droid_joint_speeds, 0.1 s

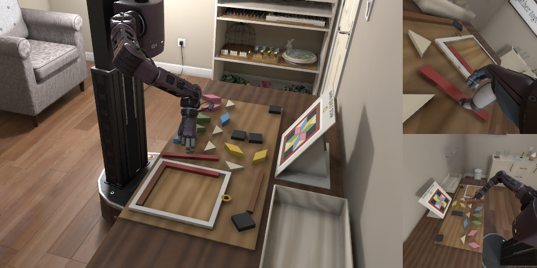R joints 91 54 -126 105 49 -80 134, 468 -331 57, 0 0 -100, 37 -93 0, 30, tips 12 18 104, 20 61 105, 6 61 105, -8 34 55, -18 33 50. Torso joints 647. Base. Camera 975 -1312 824, -36 76 -54, 89 45 3

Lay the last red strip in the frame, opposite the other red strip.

[-0.20, -0.11, 0.01, -0.17, -0.08, 0.11, 0.09, 0.62, 0.000, 0.000, 0.000, 0.000, 0.000, 0.000, 0.000, 0.000, 0.000, 0.000, 0.000, 0.000, 0.000, 0.000, 0.000, 0.000, 0.000, 0.000, 0.00]
